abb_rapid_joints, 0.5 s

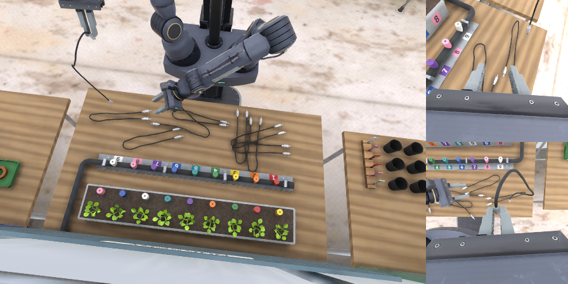R joints 44 -19 23 80 -1 90 -29, 333 -367 1315, 38 3 -93, 8 -100 0, 10. L joints -19 46 26 105 -22 8 -17, 410 -198 1016, 18 -72 -67, -95 -30 7, 44. Torso joints 542. Base. Camera 891 38 1957, -35 1 -94, -10 99 5
T_ROB_R: MoveAbsJ [43.9,-18.6,22.9,80.1,-1.0,89.7,-28.9], vmax, fine, tool0;
T_ROB_R: g_MoveTo 10.3;
T_ROB_L: MoveAbsJ [-19.2,45.6,26.3,105.2,-22.4,8.0,-16.9], vmax, fine, tool0;
T_ROB_L: g_MoveTo 43.9;
Set_torso [542.5];
Set_base [0.0,0.0,0.0];

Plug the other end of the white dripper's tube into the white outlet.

T_ROB_R: MoveAbsJ [44.3,-16.9,27.6,77.3,-2.2,90.8,-24.8], vmax, fine, tool0;
T_ROB_R: g_MoveTo 0.0;
T_ROB_L: MoveAbsJ [-18.3,48.3,27.1,105.8,-25.6,2.1,-20.5], vmax, fine, tool0;
